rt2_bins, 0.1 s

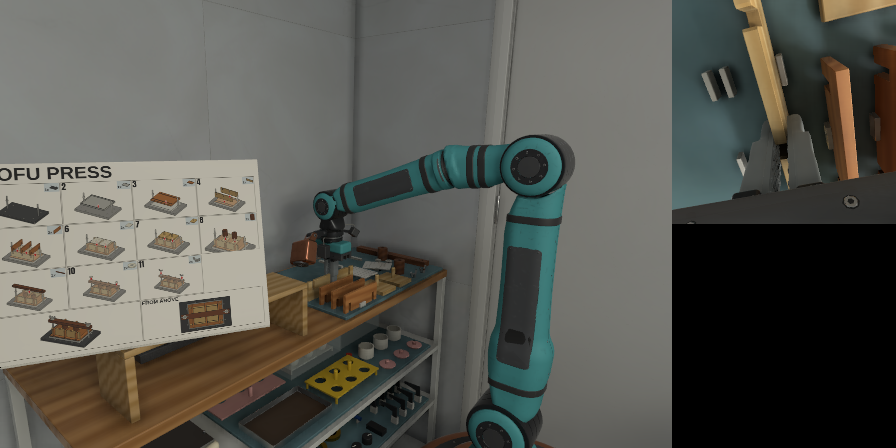R 575 87 46, 0 0 -100, -99 -15 0, 8. Base. Camera -340 890 489, 73 -65 -22, -66 -75 1

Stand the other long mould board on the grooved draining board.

0 128 128 137 128 128 128 255 128 128 128
